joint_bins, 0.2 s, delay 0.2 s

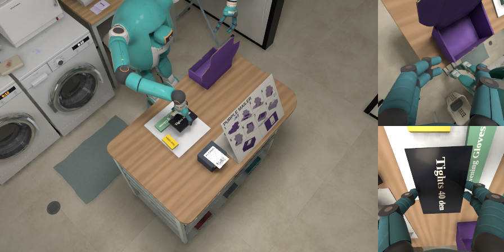R joints 98 65 -93 68 -68 79 27, 560 -333 986, 0 9 -100, -99 11 1, 89, tips 0 -54 146, 12 52 147, -12 52 147. L joints 100 98 -86 113 -57 63 -96, 424 285 1073, 18 -43 -88, -61 -75 24, 68, tips 0 80 144, 12 -7 145, -12 -4 143. Torso joints 484. Base. Camera 1205 -1013 2575, -32 36 -87, 79 62 -4

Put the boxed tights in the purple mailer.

139 132 123 168 126 119 162 149 128 128 128 128 128 128 128 128 128 128 128 128 128 128 128 128 138 128 128 128 128 128 128 128 128 128 128 128 128 128
